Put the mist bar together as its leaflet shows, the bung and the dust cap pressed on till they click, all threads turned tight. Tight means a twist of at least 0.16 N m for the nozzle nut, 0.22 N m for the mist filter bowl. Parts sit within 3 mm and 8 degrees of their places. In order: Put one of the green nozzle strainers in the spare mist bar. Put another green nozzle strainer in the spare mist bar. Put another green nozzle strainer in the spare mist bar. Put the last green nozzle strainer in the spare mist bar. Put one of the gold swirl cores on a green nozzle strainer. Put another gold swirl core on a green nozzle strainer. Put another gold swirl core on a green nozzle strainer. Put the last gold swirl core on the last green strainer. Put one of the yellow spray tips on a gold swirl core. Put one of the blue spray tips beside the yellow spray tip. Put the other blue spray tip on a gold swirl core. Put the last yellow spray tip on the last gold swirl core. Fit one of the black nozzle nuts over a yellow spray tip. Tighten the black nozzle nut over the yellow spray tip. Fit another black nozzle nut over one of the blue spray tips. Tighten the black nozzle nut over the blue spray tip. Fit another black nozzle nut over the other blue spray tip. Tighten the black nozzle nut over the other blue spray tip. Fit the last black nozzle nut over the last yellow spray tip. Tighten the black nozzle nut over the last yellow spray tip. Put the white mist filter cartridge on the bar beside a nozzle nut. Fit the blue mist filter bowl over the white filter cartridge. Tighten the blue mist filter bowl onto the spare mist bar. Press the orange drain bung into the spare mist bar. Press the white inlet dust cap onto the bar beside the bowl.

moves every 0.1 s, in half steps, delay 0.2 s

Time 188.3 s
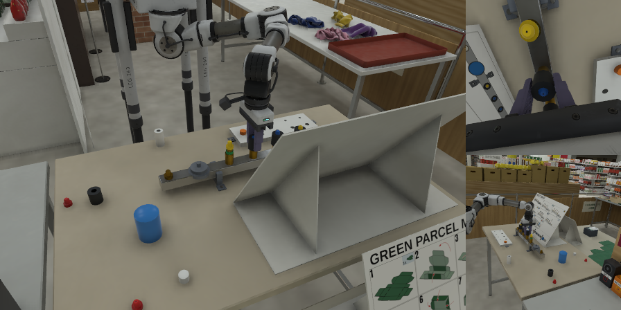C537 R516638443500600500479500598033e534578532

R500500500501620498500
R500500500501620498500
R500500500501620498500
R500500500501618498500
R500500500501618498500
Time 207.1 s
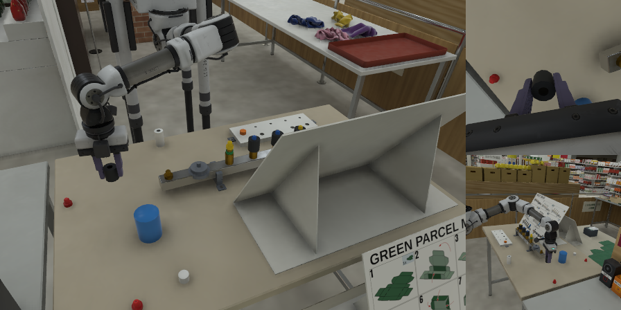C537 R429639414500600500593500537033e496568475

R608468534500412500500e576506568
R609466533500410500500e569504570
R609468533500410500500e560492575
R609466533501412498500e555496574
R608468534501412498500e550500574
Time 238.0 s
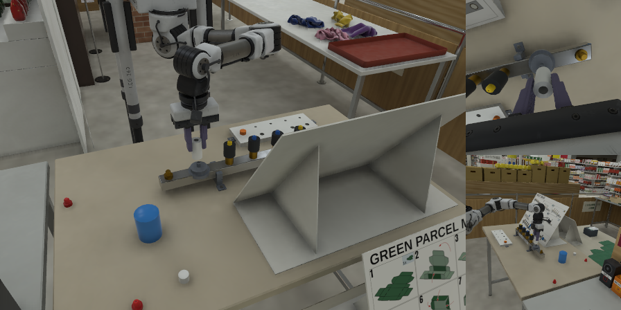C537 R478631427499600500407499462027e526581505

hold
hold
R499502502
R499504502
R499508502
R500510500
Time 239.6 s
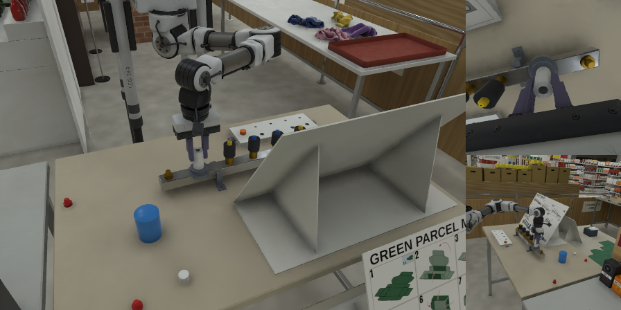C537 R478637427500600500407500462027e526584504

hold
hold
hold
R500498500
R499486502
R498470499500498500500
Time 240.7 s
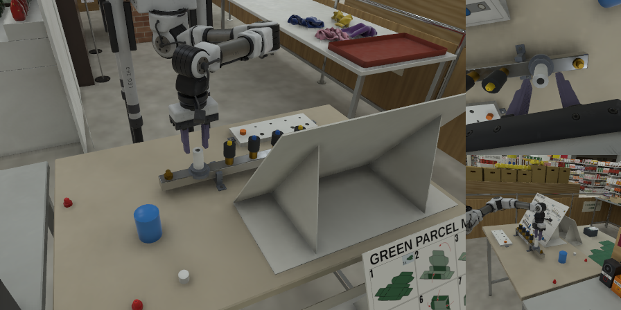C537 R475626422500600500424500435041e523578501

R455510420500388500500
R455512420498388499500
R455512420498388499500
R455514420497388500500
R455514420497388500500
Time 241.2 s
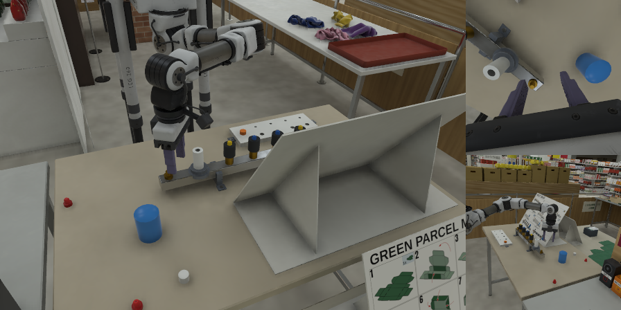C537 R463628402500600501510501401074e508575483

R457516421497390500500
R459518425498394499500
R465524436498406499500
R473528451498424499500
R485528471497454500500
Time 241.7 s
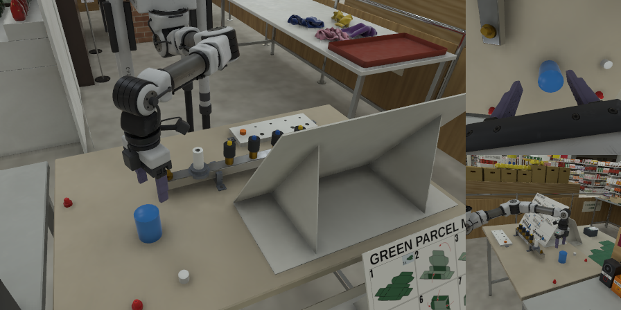C537 R454631385500600501580501440074e489577468

R493524486497480500500
R500514497498494499500
R500506500
hold
hold
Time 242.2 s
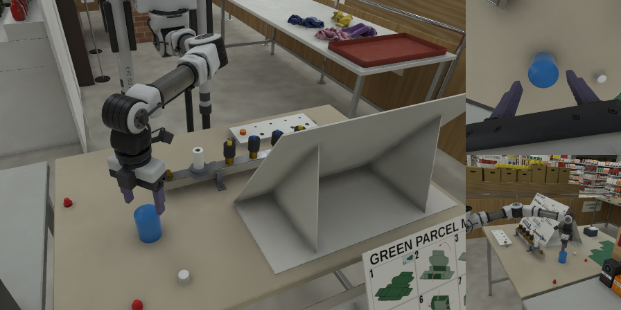C537 R452636381500600500591500459074e485579466

R500510500
R498522499
R498540499
R498550499
R500554500
R502546501
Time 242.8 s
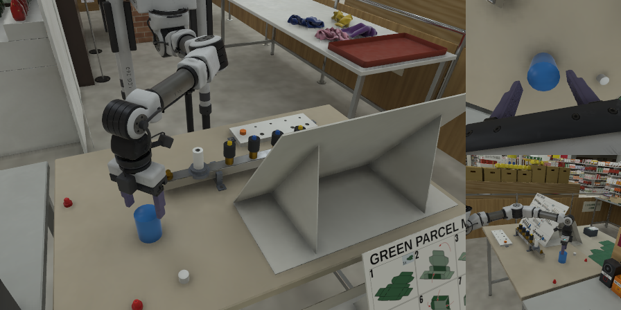C537 R452642381500600500591500459074e485582465

R500532500
R499520502
hold
hold
hold
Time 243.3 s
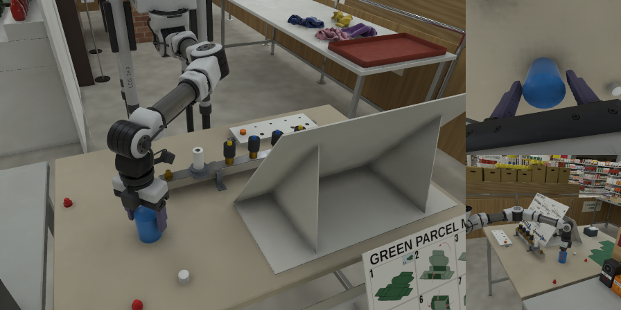C537 R452651381500600500591500459074e486586465

R501500498499500502473
hold
R500500500
hold
hold
hold
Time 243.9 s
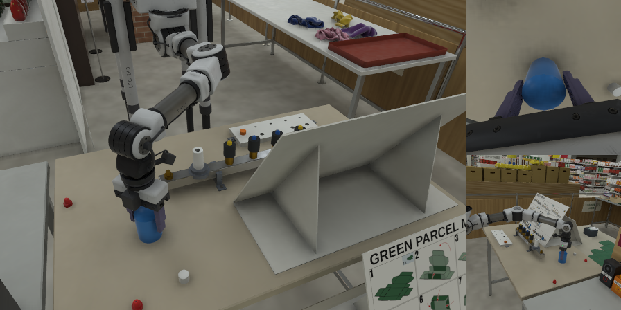C537 R452651381500600500591500459057e487586465

R500492500
R500480500
R500462500
R500446500
R502444501
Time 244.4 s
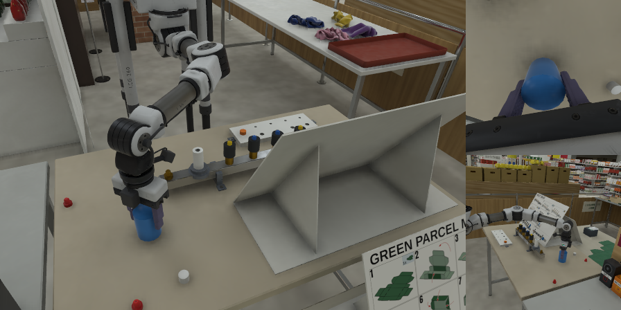C537 R451645381500600499591500459056e486584465

R500458500
R500476500
hold
hold
hold
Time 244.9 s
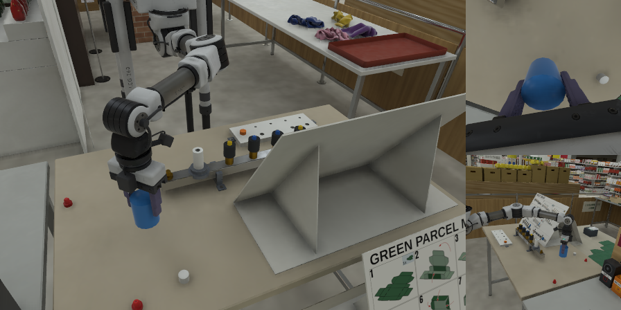C537 R452638381500600500591500459056e486580466

R502490501500486500500
R502476504500470500500
R510456516500442500500
R518444531500420500500
R529442549500402500500
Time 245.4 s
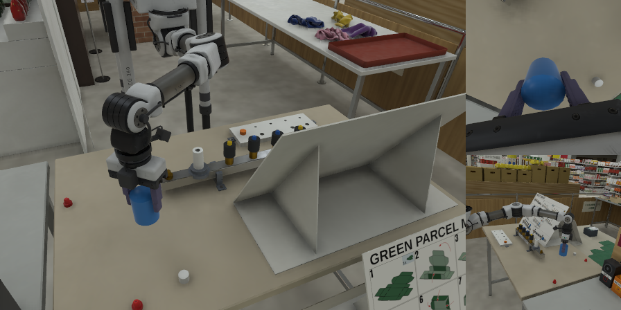C537 R452634382500600500597500478056e487577467

R535450561500394500500
R541462569502388501500
R543472576502388501500e566470562
R544476577502388501500e567484563
R544478577500390500500e566494564
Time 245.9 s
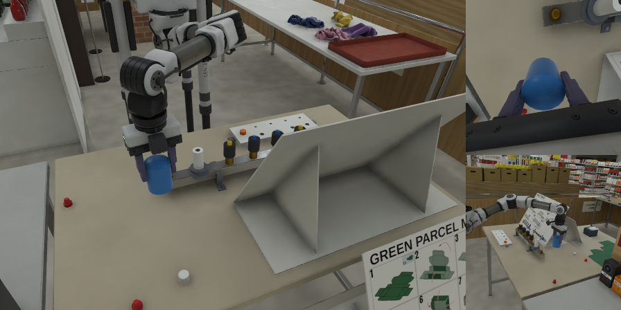C537 R461622397500600500577500563056e500566480

R544478577500390500500e563500565
R544478577500390500500e558498568
R543480576502390501500e551492570
R541486575502394501500e546498569
R535498564502406501500e539500559
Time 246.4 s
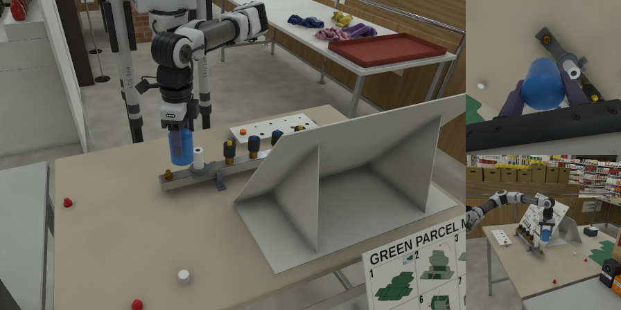C537 R472617416500600499493501600056e516564497

R529512549500424500500e528496550
R518520528500454500500e515496529
R507520514500478500500
R500514503
hold
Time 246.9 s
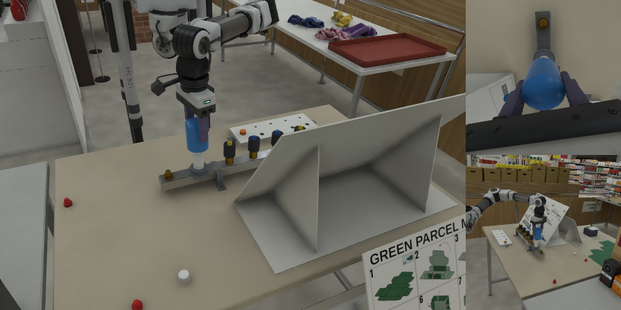C537 R478620427500600500441500581056e522564507

R500500500
hold
hold
R500512500
R500526500
R500542500
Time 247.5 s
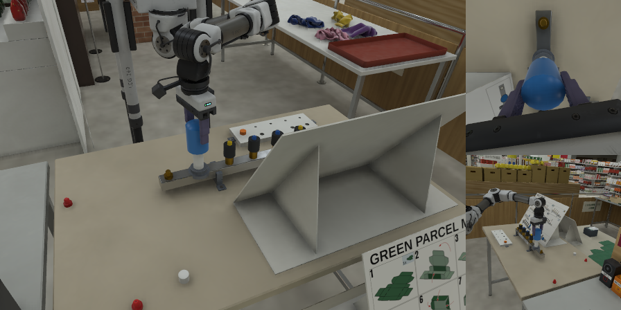C537 R478620427500600500441500581056e522564507

R498550499
R499550502
R500540500
R500528500
R500518500
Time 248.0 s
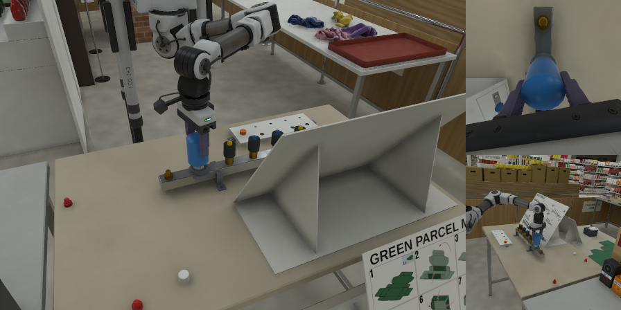C537 R478632427500600500441500581056e523569506

R500512500
R500510500
R500510500
R500510500
R500506500
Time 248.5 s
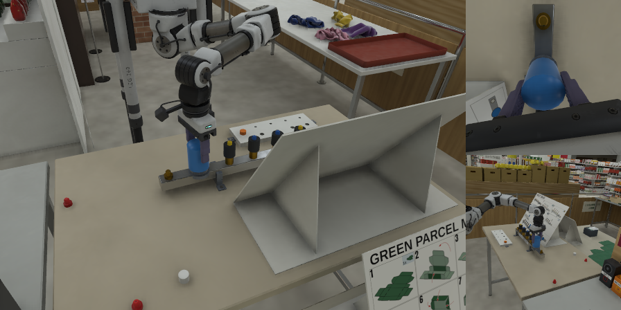C537 R478636427500600500441500581057e524571506

hold
hold
R500504500500546500500
R500504500500590500500
R500504500500616500500e507532495
R498504499501618498500
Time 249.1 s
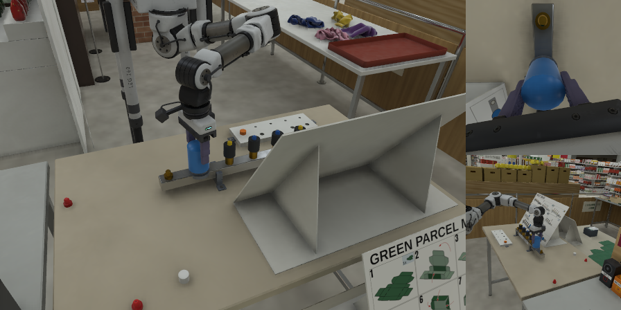C537 R478636427500600500457500590056e524573506

R498504499501620498500
R498504499501620498500
R498504499501620498500
R498504499501620498500
R497504500501620498500e502526494
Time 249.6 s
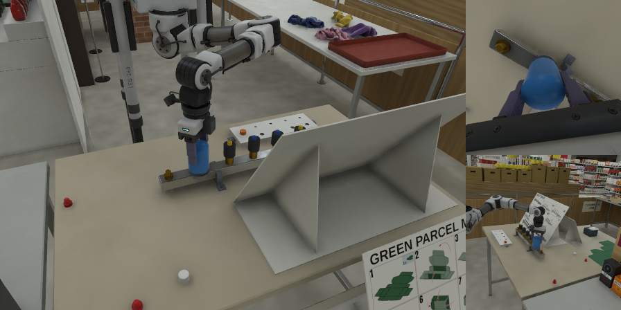C537 R478636427499600500562501578056e526579505

R497504500501620498500
R497504500501620498500
R497504500501620498500
R497504500500620497500
R497504500500620497500
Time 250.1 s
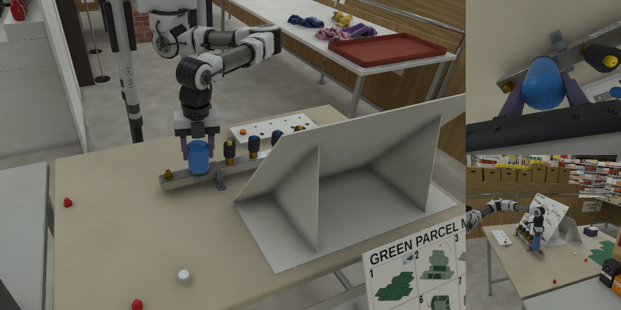C537 R478636427499600500600501498056e526584504

R497504500500620497500
R497504500500620497500
R497504500500618497500e500520494
R497504500500618497500
R499504502498620499500
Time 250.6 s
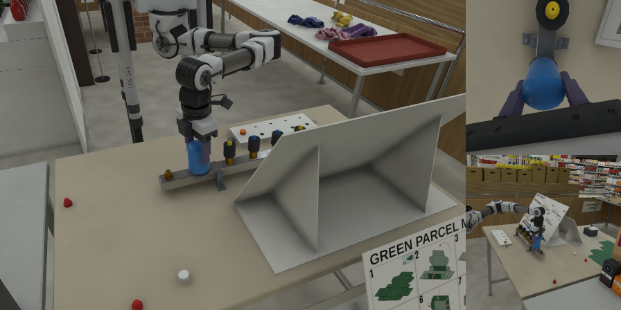C537 R478636427499600500541501409056e526587504

R499504502498620499500
R499504502498620499500
R497504500498620499500
R497504500498620499500
R497504500498620499500
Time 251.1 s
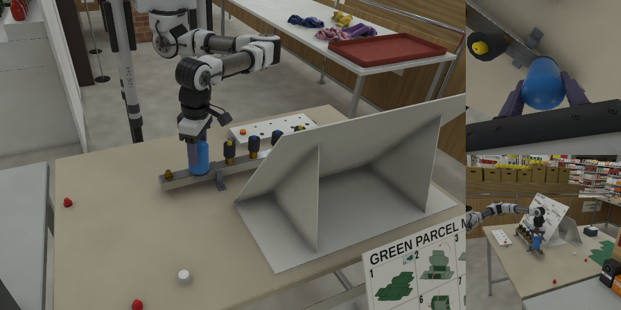C537 R478636427500600501444500417056e526590503

R500504500500620500500e500518497
R500504500500620500500
R500504500500620500500
R498504499500612500510
R497504500500572500500
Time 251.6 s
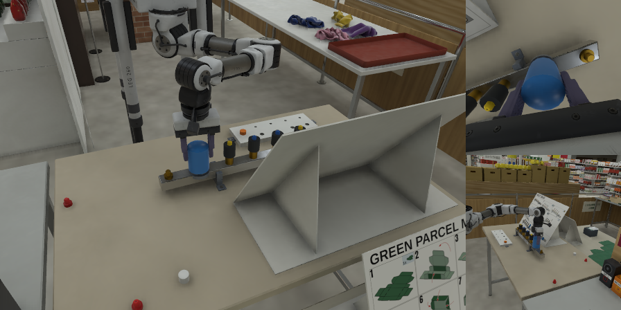C537 R478636427500600500400500494056e526593503

R497504500500524500500
R498504499500464500500
R498504499500418500500
R500500500498392499500
R500498500498388499500
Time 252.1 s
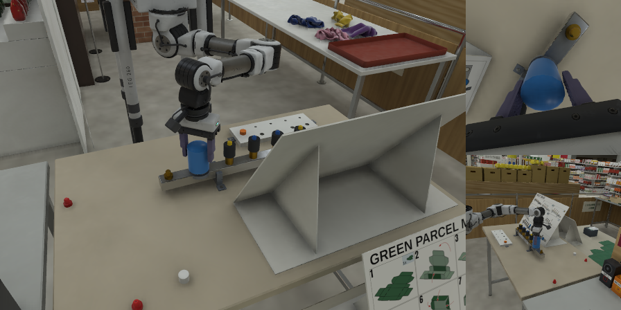C537 R478637427500600500402500519066e526592503

R500500500499388502500
R500500500499386502500e498498499
R500500500500386500500
R500500500500386500500
R500500500499388502500
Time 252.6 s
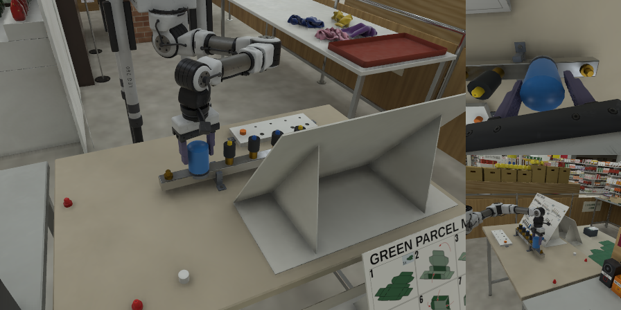C537 R478637427500600500429500429066e526591503

R500502500499388502500
R500500500500386500500
R500500500500386500500
R500500500500386500500
R502500501500388500500e502494504
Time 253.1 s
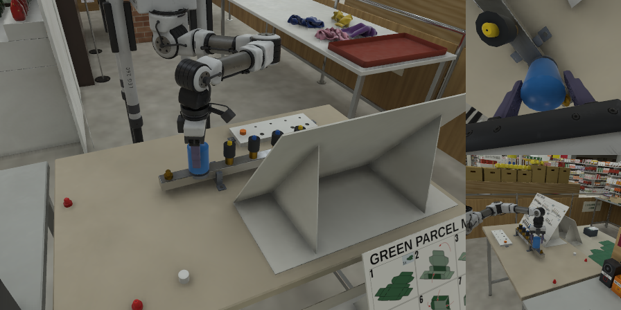C537 R478637427500600500520500402066e526588504

R500500500498388499500
R500500500498388499500
R500500500498386499500
R500498500499386502500
R500500500499386502500
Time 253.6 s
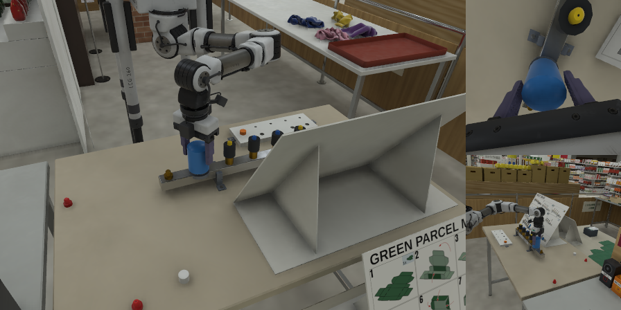C537 R478637427500600500592500461066e526585504

R500500500500386500500
R500500500500388500500e499488502
R500500500500388500500
R500500500500386500500
R500500500498386499500
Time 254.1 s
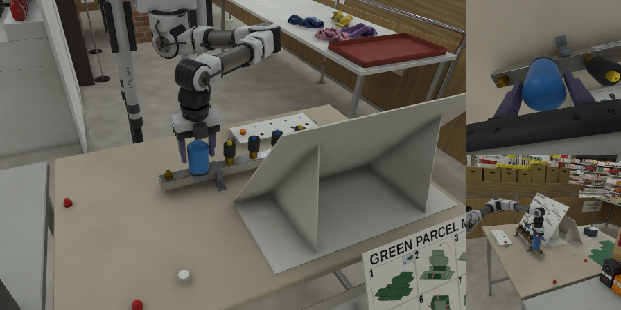C537 R478637427500600500577500563066e526581505

R500500500498388499500
R500500500500388500500
R500500500499386502500
R500500500500394500500e497486503
R500500500500430500500
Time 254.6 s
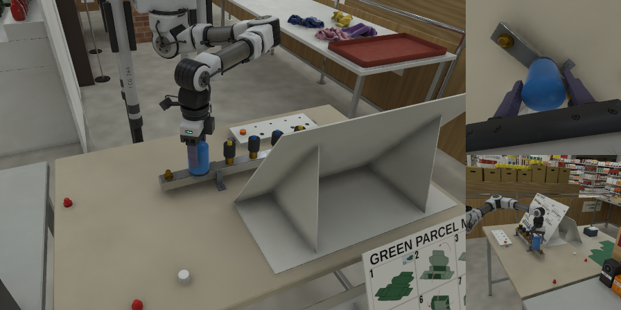C537 R478637427500600500500500600066e525575505

R500500500
hold
R500500500500500500481
R500500500
hold
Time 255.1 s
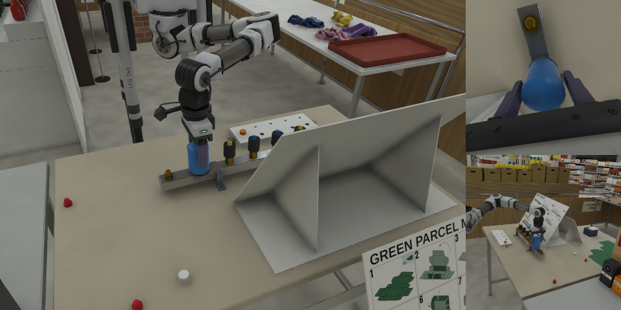C537 R478637427500600500460500592066e524574505

hold
hold
hold
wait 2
R500500500500544500500
R500500500500588500500
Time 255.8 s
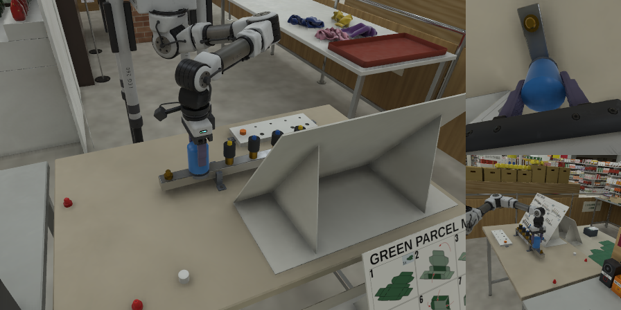C537 R478637427500600500461500592056e524574505

R500500500500612500500
R500500500500612500500
R500500500500614500500
R500500500500614500500
R500500500500614500500e502524494
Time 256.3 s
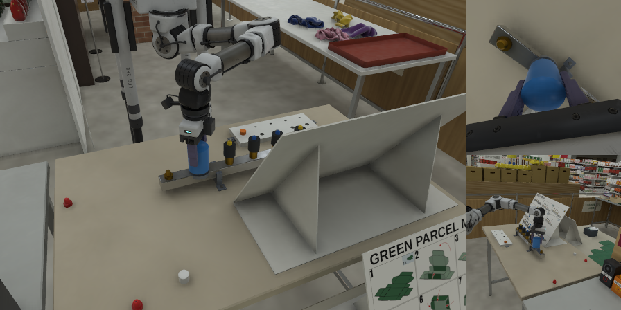C537 R478637427500600500544500590056e525579505

R500500500500614500500
R498500499501614498500
R498500499501614498500
R498500499501614498500
R498500499501614498500
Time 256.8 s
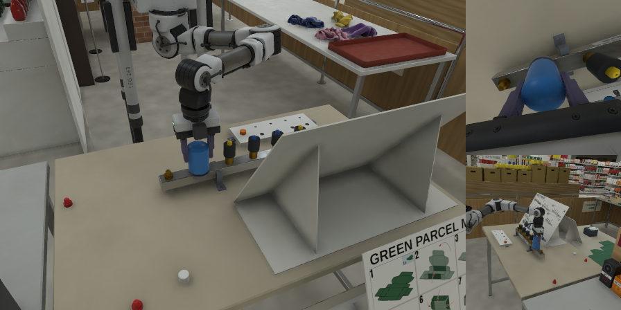C537 R478637427500600500600500503056e526584505

R498500499501614498500
R498500499501614498500e500518494
R498500499501614498500
R498500499501614498500
R497500500501614498500
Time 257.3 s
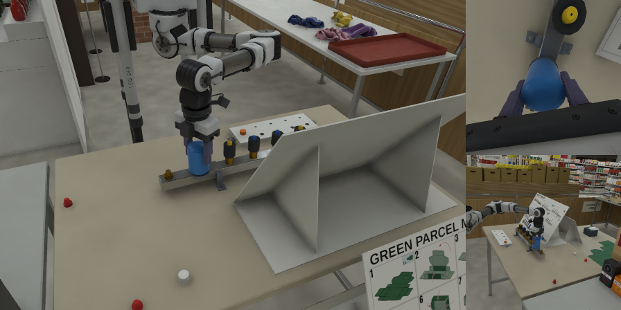C537 R478637427499600500565500424056e527588504

R497500500501614498500
R497500500501614498500
R497500500501614498500
R497500500501614498500
R497500500501614498500e500516497
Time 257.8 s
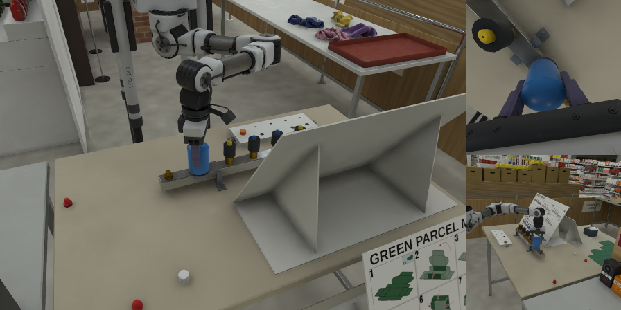C537 R478637427499600500464500407056e527590504

R497500500501614498500
R497500500500614497500
R497500500500614497500
R497500500500614497500
R499500502500614497500
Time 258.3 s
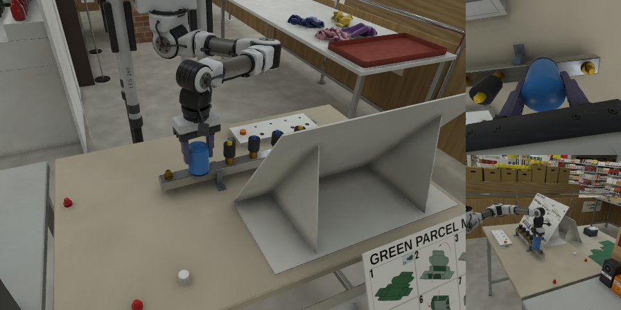C537 R478637427499600500405499469056e527593503

R499500502500606497510
R499500502500568497500
R499500502498520499500
R499500502498462499500
R500500500500418497500e500496500
